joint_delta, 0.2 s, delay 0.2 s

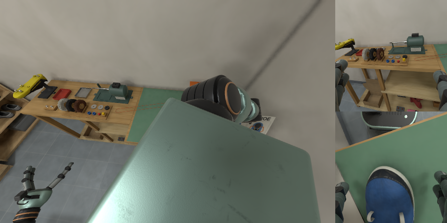R joints -47 39 114 30 -72 9, 140 -379 863, -14 -2 -99, 98 13 -15, 126, tips 0 -75 146, 12 74 147, -12 74 147. L joints 5 12 87 86 -53 -1, 588 134 1075, 62 -76 -19, -78 -59 -20, 126, tips 0 75 145, 12 -74 147, -12 -74 147. Torso joints 901. Base. Head -62 57. Camera 84 -63 1649, 25 -48 -84, -89 -46 0

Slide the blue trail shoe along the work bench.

R367440634128494637500i500500500m500500500 L501499499499500500500 B500500500 E501500
